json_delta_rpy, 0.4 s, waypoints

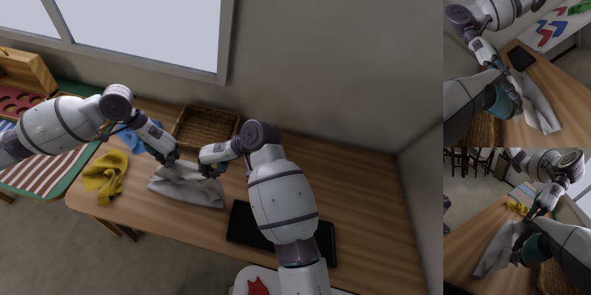R 762 -42 122, 0 0 -100, -23 97 0, 0, tips 23 53 153, 30 71 154, 6 64 155. L 722 124 122, 0 0 -100, -21 98 0, 0, tips 22 -51 154, 30 -69 154, 5 -62 155. Base. Camera 440 -192 777, 54 22 -81, 46 -89 7

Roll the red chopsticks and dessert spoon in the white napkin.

{"right": {"position": {"x": -23.5, "y": -6.0, "z": 11.5}, "rotation": {"roll": 0.1, "pitch": 0.3, "yaw": 0.1}, "thumb": {"thumb_x": 0.5, "thumb_y": 13.7, "thumb_z": -4.8}, "index": {"index_x": -0.5, "index_y": -8.7, "index_z": -3.0}, "middle": {"middle_x": -0.1, "middle_y": -5.9, "middle_z": -2.9}}, "left": {"position": {"x": -23.5, "y": -4.9, "z": 12.1}, "rotation": {"roll": -0.1, "pitch": 0.2, "yaw": 0.0}, "thumb": {"thumb_x": 0.9, "thumb_y": -15.2, "thumb_z": -5.3}, "index": {"index_x": -0.5, "index_y": 8.0, "index_z": -2.7}, "middle": {"middle_x": 0.3, "middle_y": 6.8, "middle_z": -3.5}}}
